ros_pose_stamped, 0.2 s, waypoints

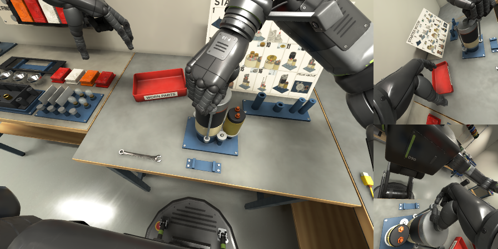R 341 8 1019, -10 6 -99, -85 51 12, 2, tips 17 32 106, 19 56 108, 6 43 74, -10 40 66, -22 39 60. L 458 278 1064, 0 -1 -100, -57 82 -1, 94, tips 15 8 124, 24 -101 125, 6 -102 125, -10 -41 66, -21 -39 59. Base. Camera 140 16 1265, 53 11 -84, 17 -98 -2
right_pose: {position: {x: 0.3412, y: 0.0085, z: 1.0193}, orientation: {x: 0.492, y: -0.869, z: -0.054, w: 0.029}}
right_gripper: {position: 0.0023}
right_thumb: {thumb_x: 0.0175, thumb_y: 0.0322, thumb_z: 0.1062}
right_index: {index_x: 0.0186, index_y: 0.0557, index_z: 0.1077}
right_middle: {middle_x: 0.0062, middle_y: 0.0434, middle_z: 0.0738}
right_ring: {ring_x: -0.0102, ring_y: 0.0399, ring_z: 0.0658}
right_little: {little_x: -0.0217, little_y: 0.0387, little_z: 0.0596}
left_pose: {position: {x: 0.4576, y: 0.2783, z: 1.0642}, orientation: {x: -0.299, y: 0.954, z: -0.005, w: 0.001}}
left_gripper: {position: 0.0943}
left_thumb: {thumb_x: 0.0149, thumb_y: 0.0078, thumb_z: 0.1242}
left_index: {index_x: 0.0240, index_y: -0.1014, index_z: 0.1254}
left_middle: {middle_x: 0.0061, middle_y: -0.1016, middle_z: 0.1251}
left_ring: {ring_x: -0.0096, ring_y: -0.0407, ring_z: 0.0661}
left_little: {little_x: -0.0209, little_y: -0.0395, little_z: 0.0594}
base: {forward: 0.0000, left: 0.0000, turn_left: 0.000}

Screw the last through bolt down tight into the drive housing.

right_pose: {position: {x: 0.3435, y: 0.0068, z: 1.0193}, orientation: {x: 0.129, y: -0.990, z: -0.058, w: 0.009}}
right_gripper: {position: 0.0000}
right_thumb: {thumb_x: 0.0174, thumb_y: 0.0380, thumb_z: 0.1049}
right_index: {index_x: 0.0195, index_y: 0.0539, index_z: 0.1054}
right_middle: {middle_x: 0.0062, middle_y: 0.0435, middle_z: 0.0699}
right_ring: {ring_x: -0.0102, ring_y: 0.0402, ring_z: 0.0620}
right_little: {little_x: -0.0210, little_y: 0.0392, little_z: 0.0562}
left_pose: {position: {x: 0.4580, y: 0.2775, z: 1.0642}, orientation: {x: -0.298, y: 0.954, z: -0.004, w: 0.001}}
left_thumb: {thumb_x: 0.0149, thumb_y: 0.0077, thumb_z: 0.1243}
left_index: {index_x: 0.0239, index_y: -0.1009, index_z: 0.1253}
left_middle: {middle_x: 0.0061, middle_y: -0.1018, middle_z: 0.1251}
left_ring: {ring_x: -0.0096, ring_y: -0.0408, ring_z: 0.0662}
left_little: {little_x: -0.0213, little_y: -0.0387, little_z: 0.0585}
base: {forward: -0.0005, left: 0.0000, turn_left: 0.000}
